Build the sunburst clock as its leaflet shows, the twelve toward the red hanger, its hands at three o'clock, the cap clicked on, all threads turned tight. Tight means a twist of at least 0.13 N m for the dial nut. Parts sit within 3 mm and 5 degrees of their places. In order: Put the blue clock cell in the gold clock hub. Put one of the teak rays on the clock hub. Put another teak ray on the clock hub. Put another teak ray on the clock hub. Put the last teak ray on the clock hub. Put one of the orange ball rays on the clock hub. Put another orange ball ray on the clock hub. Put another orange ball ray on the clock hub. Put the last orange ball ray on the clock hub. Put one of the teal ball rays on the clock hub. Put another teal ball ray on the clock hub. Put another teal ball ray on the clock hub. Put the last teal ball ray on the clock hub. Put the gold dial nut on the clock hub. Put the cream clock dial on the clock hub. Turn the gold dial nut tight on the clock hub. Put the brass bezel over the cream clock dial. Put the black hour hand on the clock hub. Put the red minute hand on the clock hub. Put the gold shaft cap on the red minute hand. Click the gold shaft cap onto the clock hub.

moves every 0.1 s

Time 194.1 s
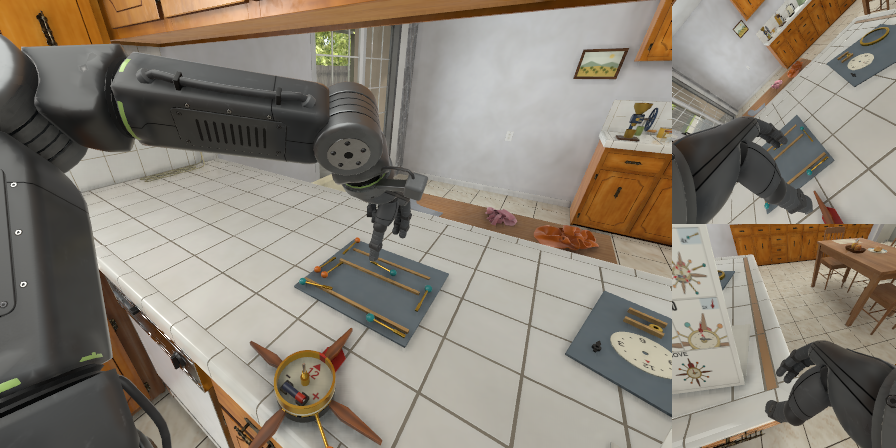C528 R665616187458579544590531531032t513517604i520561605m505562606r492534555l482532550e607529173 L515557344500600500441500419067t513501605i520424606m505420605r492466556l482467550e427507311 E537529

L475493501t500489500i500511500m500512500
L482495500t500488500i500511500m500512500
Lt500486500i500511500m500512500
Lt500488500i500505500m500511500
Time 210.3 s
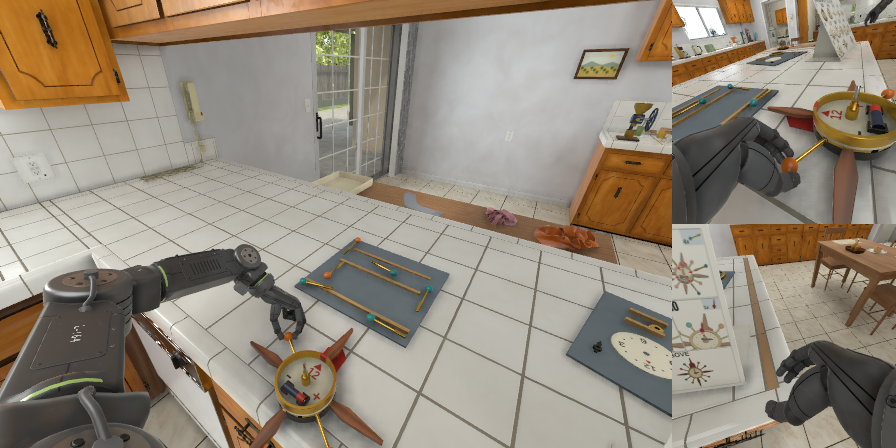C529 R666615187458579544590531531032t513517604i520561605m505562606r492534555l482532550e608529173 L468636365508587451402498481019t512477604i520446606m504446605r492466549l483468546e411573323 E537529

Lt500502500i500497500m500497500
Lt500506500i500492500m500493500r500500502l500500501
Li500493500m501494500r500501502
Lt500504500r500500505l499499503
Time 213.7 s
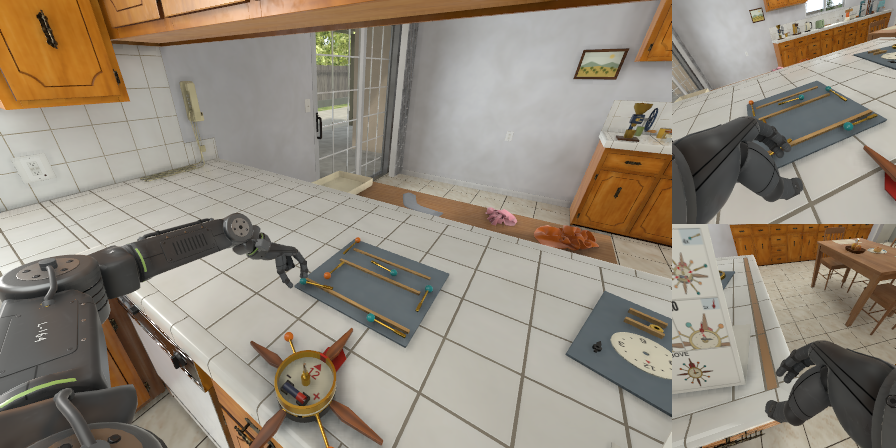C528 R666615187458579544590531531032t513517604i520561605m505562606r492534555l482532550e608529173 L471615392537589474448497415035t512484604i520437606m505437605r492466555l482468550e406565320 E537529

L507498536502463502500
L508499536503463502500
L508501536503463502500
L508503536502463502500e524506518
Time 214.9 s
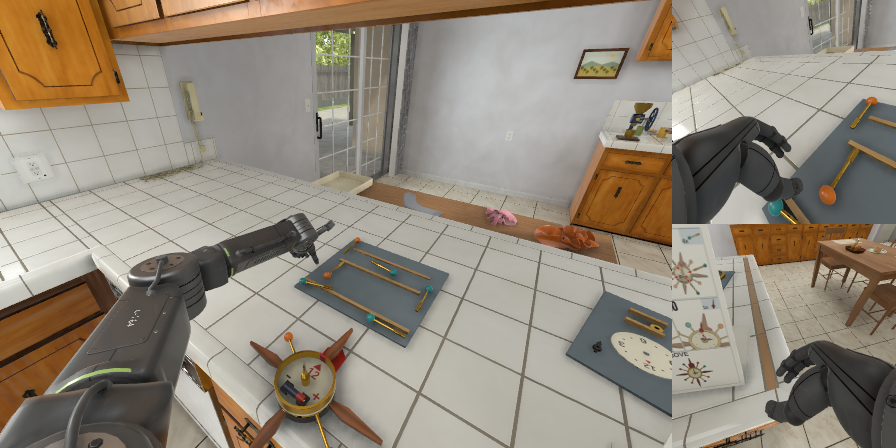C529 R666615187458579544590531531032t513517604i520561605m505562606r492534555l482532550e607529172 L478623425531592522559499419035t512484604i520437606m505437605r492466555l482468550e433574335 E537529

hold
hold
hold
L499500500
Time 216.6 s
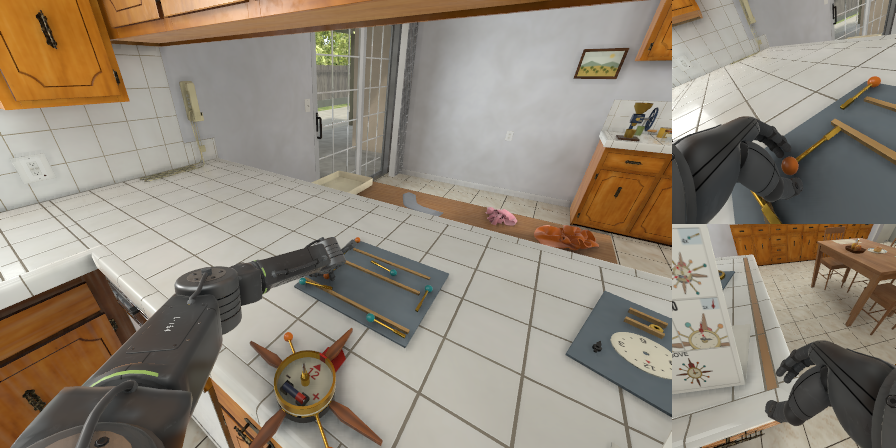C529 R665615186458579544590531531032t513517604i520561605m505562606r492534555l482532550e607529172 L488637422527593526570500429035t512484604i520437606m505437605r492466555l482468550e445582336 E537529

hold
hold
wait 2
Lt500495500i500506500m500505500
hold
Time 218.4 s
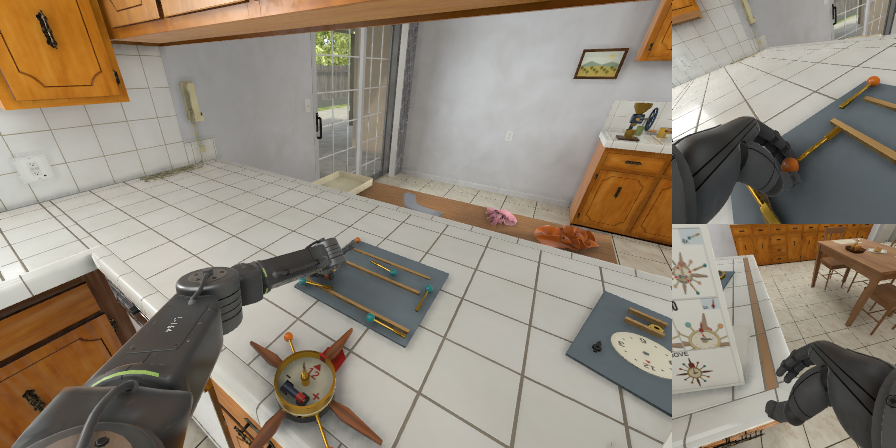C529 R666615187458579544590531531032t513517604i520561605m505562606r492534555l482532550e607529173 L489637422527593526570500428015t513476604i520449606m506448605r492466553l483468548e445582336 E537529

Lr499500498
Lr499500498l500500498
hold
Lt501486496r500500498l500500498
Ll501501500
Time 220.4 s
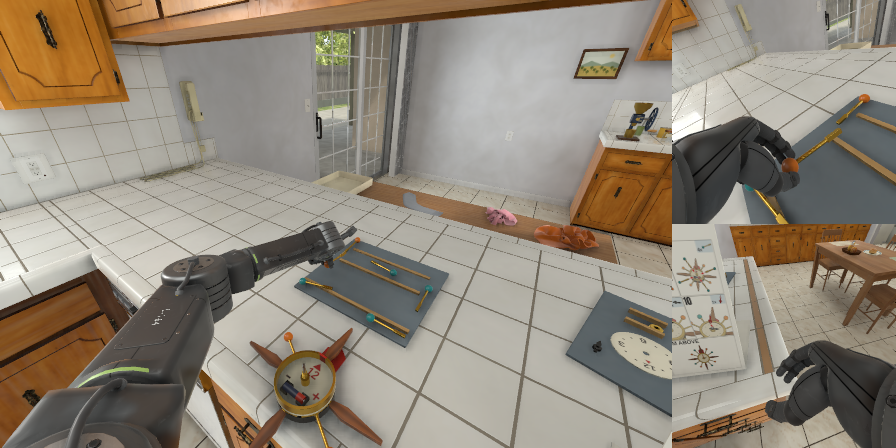C529 R657610175458579545590530531032t513517604i520561605m505562606r492534555l482532550e602523169 L489624422528593525565500424015t512477604i520450605m506448605r492466549l483468546e440576337 E537529

R471481463 L498455501500530500500
R477485471 L498460501500533499500
R485490482 L498476501500533499500
L498492502500532499500
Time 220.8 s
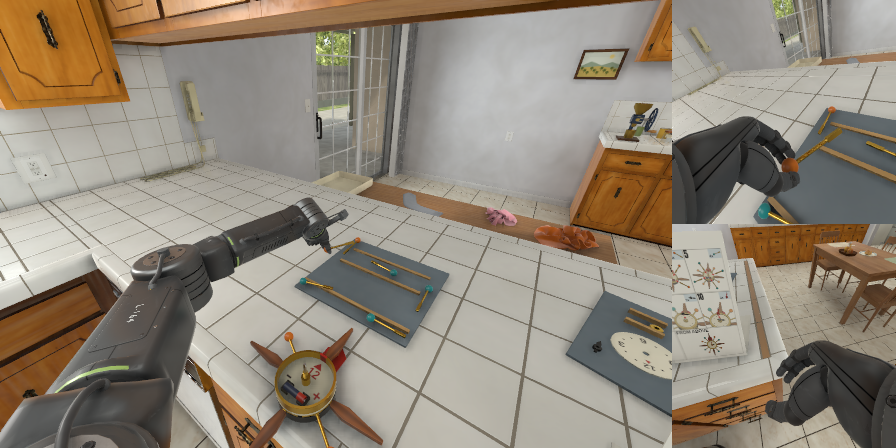C528 R650604165458579545590530531032t513517604i520561605m505562606r492534555l482532550e598519167 L489611422535593513535500406015t512477604i520450605m506448605r492466549l483468546e433571336 E537529

L498508501501527500500
L499515501501521500500
L499513500
L498508500500506499500
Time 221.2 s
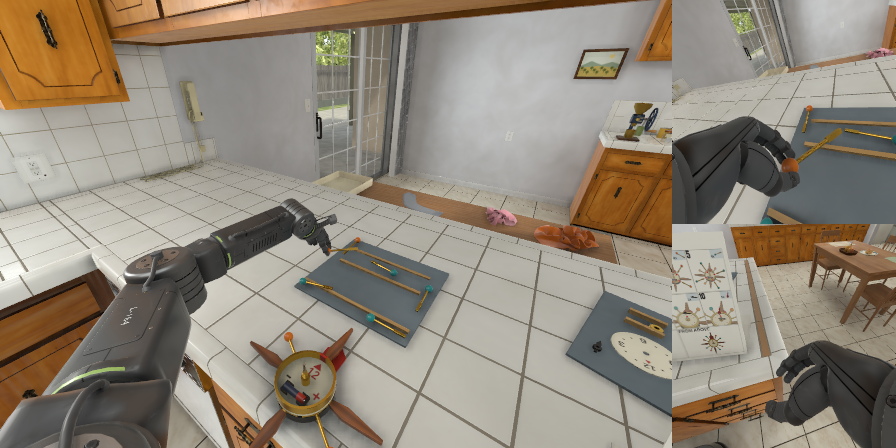C529 R649604164458579544590531531032t513517604i520561605m505562606r492534555l482532550e598519166 L489614423537593504509500400015t512477604i520450605m506448605r492466549l483468546e432572335 E537529

hold
hold
L499500499
hold
hold
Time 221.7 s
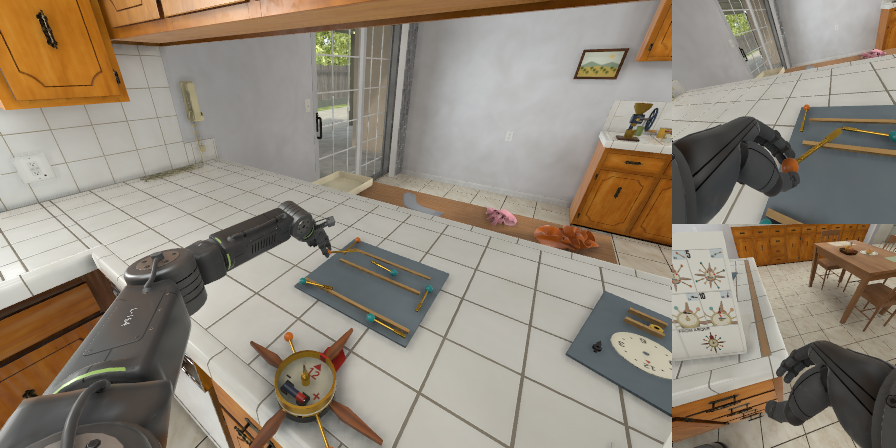C529 R649604164458579544590531531032t513517604i520561605m505562606r492534555l482532550e598519167 L489615423538593503507500400015t512477604i520450605m506448605r492466549l483468546e431573335 E537529

hold
hold
B498502506
B494505516
B489508528
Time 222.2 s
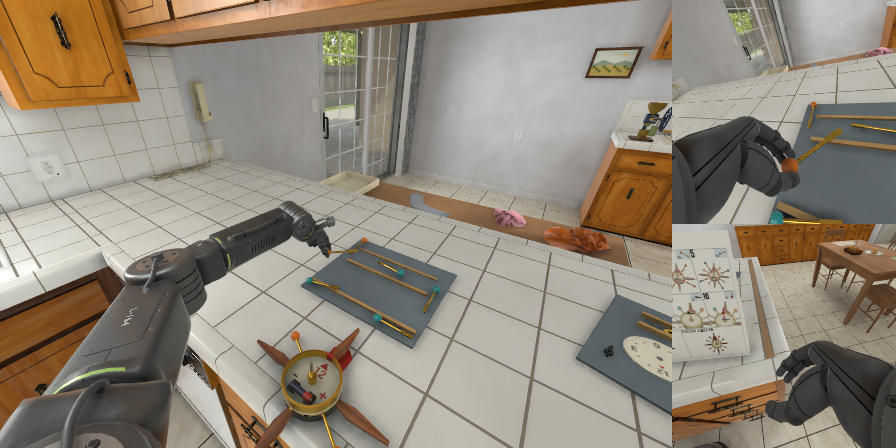C529 R649605164457579544590531531032t513517604i520561605m505562606r492534555l482532550e597519166 L488615423537593503507500400015t512477604i520450605m506448605r492466549l483468546e430572335 E537529

B485511538
B481514548
B478516557
B475518565
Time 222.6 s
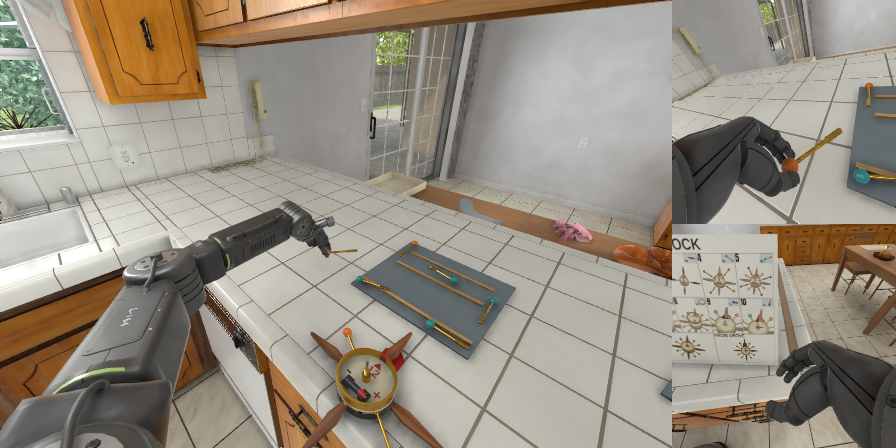C529 R649604164458579544590531531032t513517604i520561605m505562606r492534555l482532550e598518164 L488615422538593503507500400015t512477604i520450605m506448605r492466549l483468546e435572336 E537529

B473519571
B471520575
B469521577
B469521578
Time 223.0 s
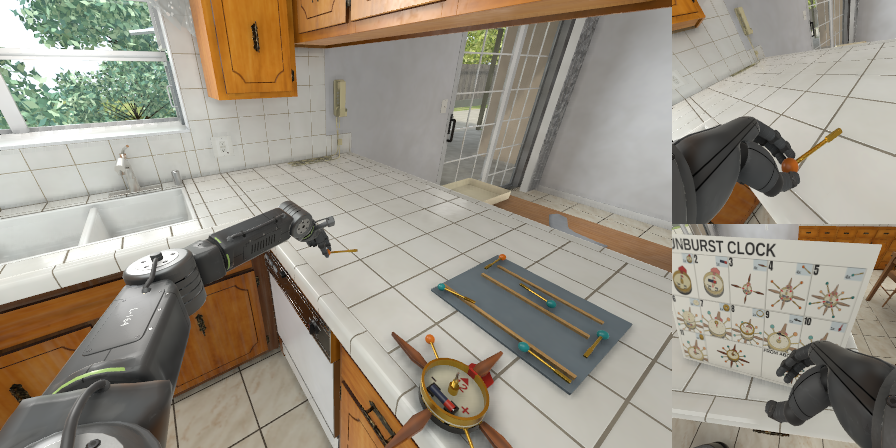C529 R649604164458579544590531531032t513517604i520561605m505562606r492534555l482532550e598519163 L488615422538593503507500400015t512477604i520450605m506448605r492466549l483468546e436572337 E537529

B470521577
B471520575
B472519570
B475518564
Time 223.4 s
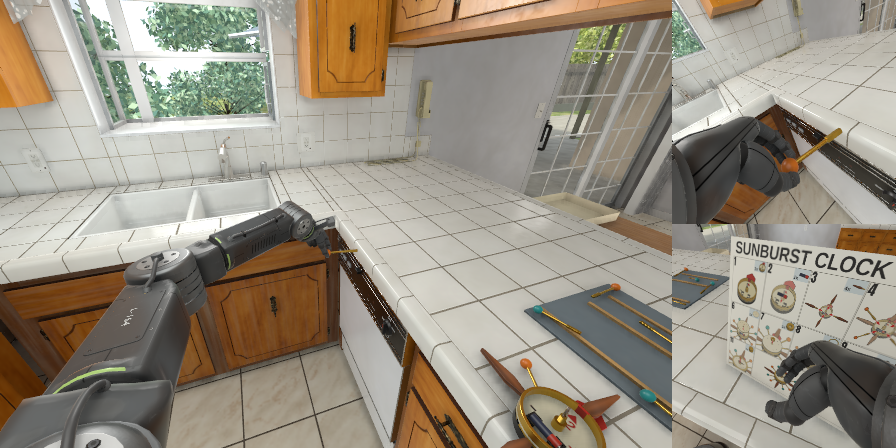C529 R649604164458579544590531531032t513517604i520561605m505562606r492534555l482532550e599519164 L489616422538593503507500400015t512477604i520450605m506448605r492466549l483468546e436573336 E537529

B478516557
B482513548
B486510538
B490508527
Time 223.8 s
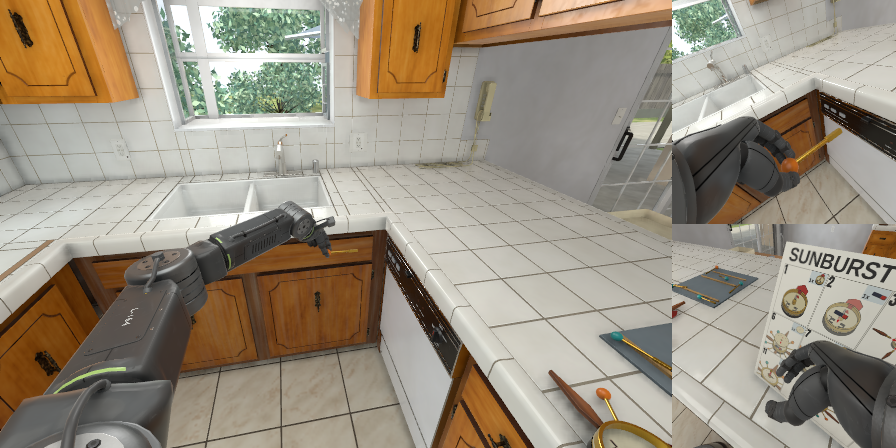C529 R650604165458579544590531531032t513517604i520561605m505562606r492534555l482532550e599519166 L489616423538592503507500400015t512477604i520450605m506448605r492466549l483468546e434573336 E537529

B494505515
hold
hold
hold
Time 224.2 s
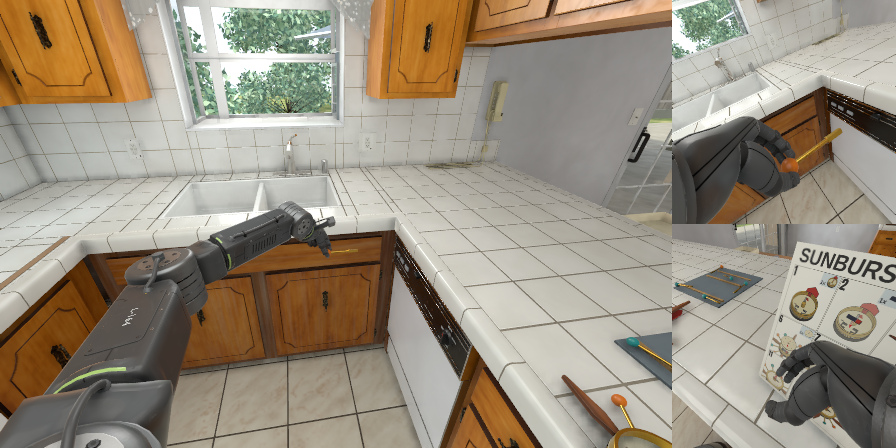C529 R649604165458579544590531531032t513517604i520561605m505562606r492534555l482532550e598519167 L489615423538593503507500400015t512477604i520450605m506448605r492466549l483468546e432573335 E537529

hold
hold
hold
hold
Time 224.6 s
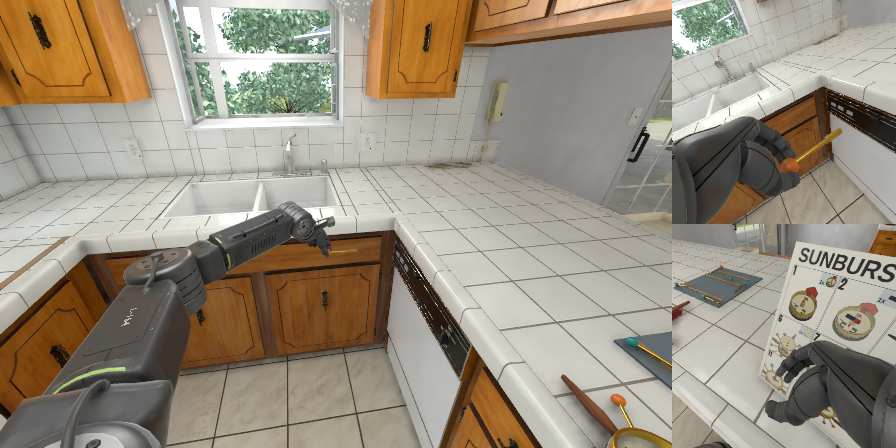C529 R649604164458579544590531531032t513517604i520561605m505562606r492534555l482532550e598519167 L489615423538593503507500400015t512477604i520450605m506448605r492466549l483468546e432573335 E537529

hold
hold
E495502
E476507
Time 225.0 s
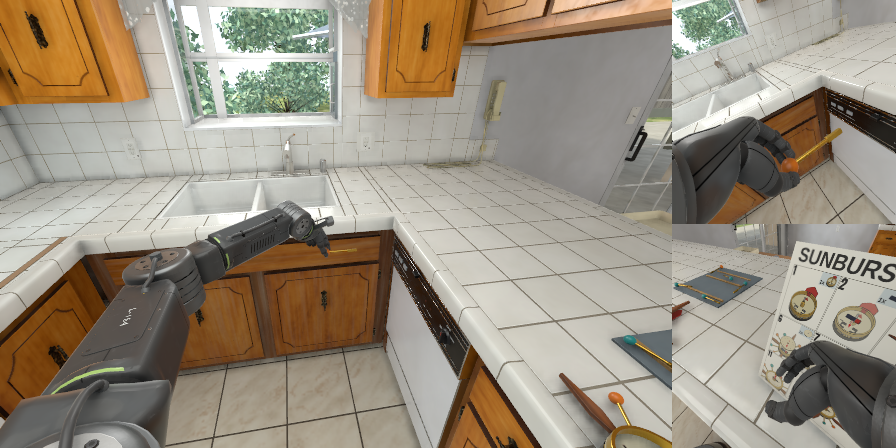C529 R650604166457579544590531532032t513517604i520561605m505562606r492534555l482532550e599519168 L486615422538593503508500400015t512477604i520450605m506448605r492466549l483468546e430572334 E536529

E445515
E411523
E384530
E370534
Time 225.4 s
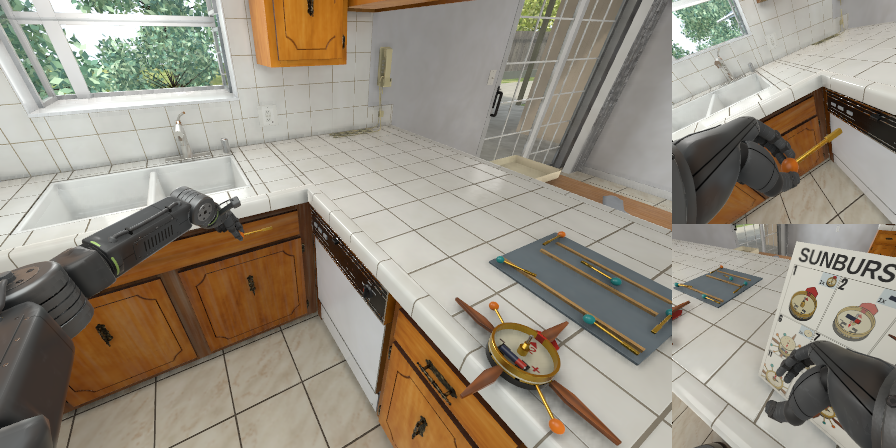C534 R663602228444579525571531563032t513517604i520561605m505562606r492534555l482532550e614516210 L415613405534593517545500411015t512477604i520450605m506448605r492466549l483468546e396570302 E514534

E372533
E389529
E419521
hold
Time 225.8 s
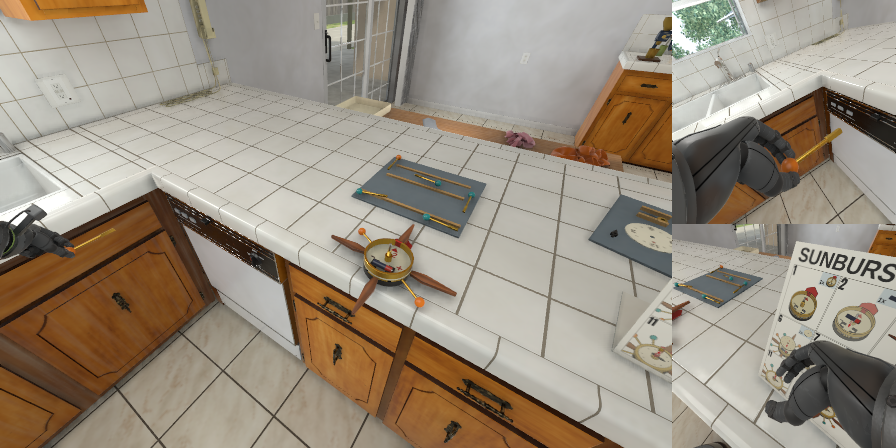C541 R648600298439579499539531587032t513517604i520561605m505562606r492534555l482532550e612514261 L350611356523593530578500438015t512477604i520450605m506448605r492466549l483468546e375568254 E490541

hold
hold
hold
hold
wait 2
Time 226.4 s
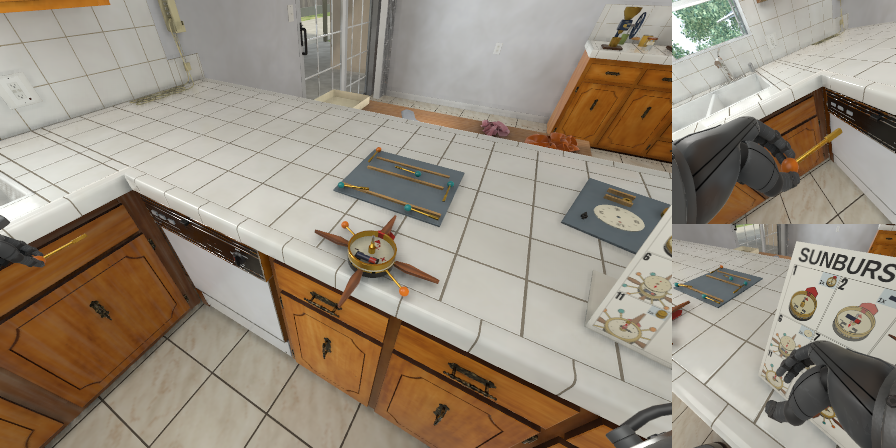C542 R643599308439579495532531590032t513517604i520561605m505562606r492534555l482532550e609514270 L341611345521593531582500443015t512477604i520450605m506448605r492466549l483468546e374568245 E486542

L514500499500502500500
L529501499500504499500
L549503499501507498500
L563504500501509498500
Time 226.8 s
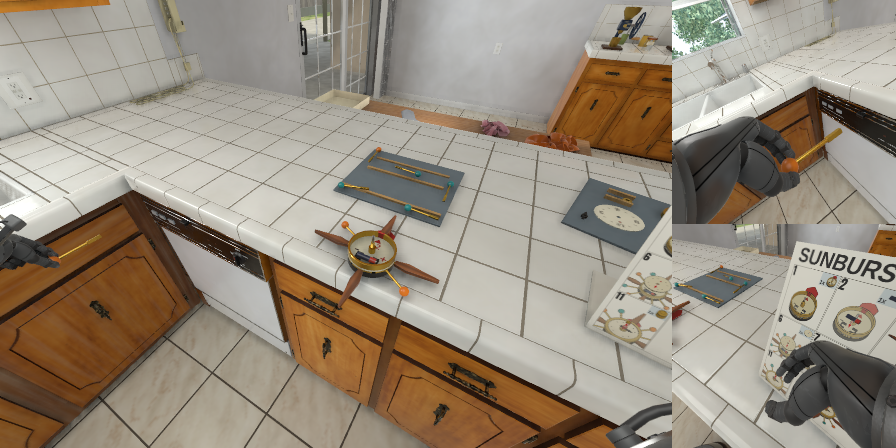C542 R643599308439579495532531590032t513517604i520561605m505562606r492534555l482532550e609514270 L352611345524592531580500439015t512477604i520450605m506448605r492466549l483468546e373568243 E486542

L573504500501510497500
L577505500500510497500
L578505500500511496500e501503502
L579505500500511496500
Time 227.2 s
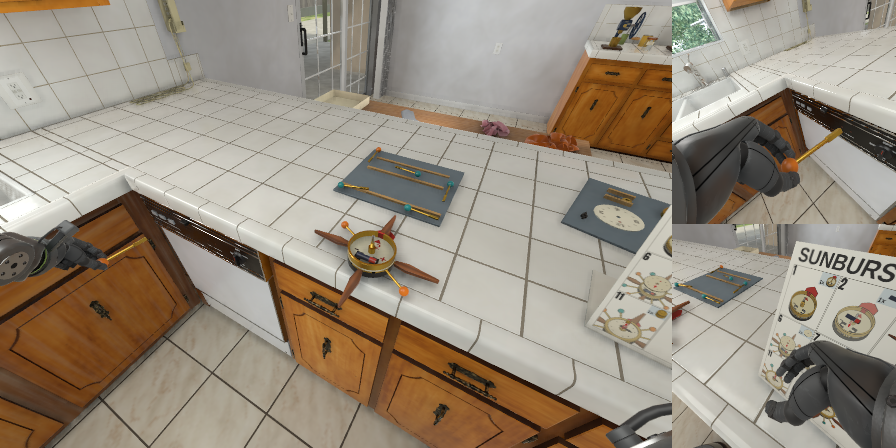C542 R643599308439579495532531590032t513517604i520561605m505562606r492534555l482532550e609514270 L376613346529591528572498431015t512477604i520450605m506448605r492466549l483468546e373570241 E486542

L579505500500511496500
L579505500500511497500
L579505499500511497500
L579505500500511497500
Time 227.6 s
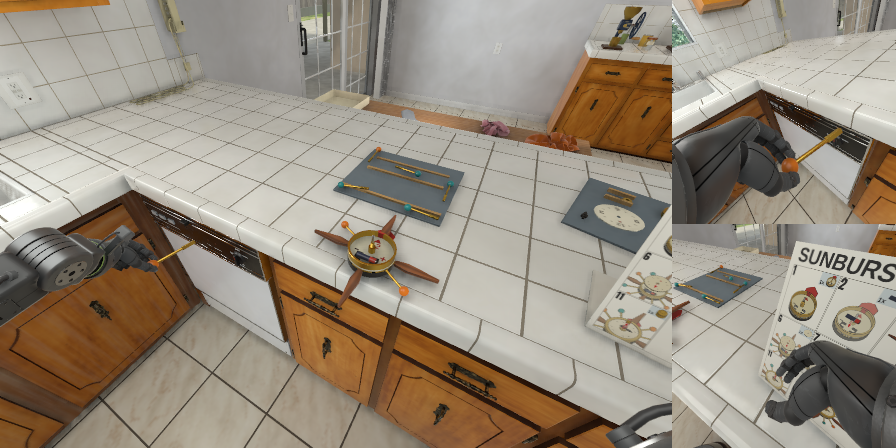C542 R643599308439579495532531590032t513517604i520561605m505562606r492534555l482532550e609514270 L402615346535591524564496423015t512477604i520450605m506448605r492466549l483468546e375572245 E486542

L578505500500511496500e513511525
L577505500500511496500e516511528
L577504500500511496500e518512529
L578504500500511497500e522514532
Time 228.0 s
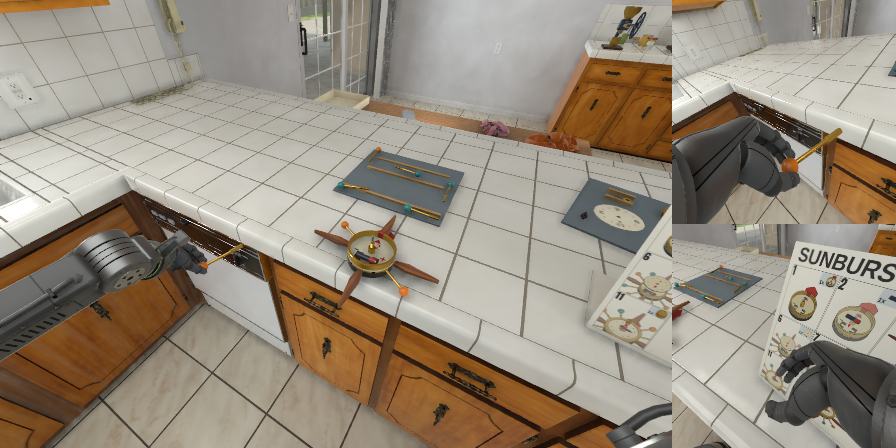C542 R643599308439579495532531590032t513517604i520561605m505562606r492534555l482532550e609514270 L428617347541589520554494416015t512477604i520450605m506448605r492466549l483468546e379576254 E486542

L578505500499511497500e526514535
L577505500499511497500e529514535
L577505500499511497500e532514535
L577505499500511497500e536514535
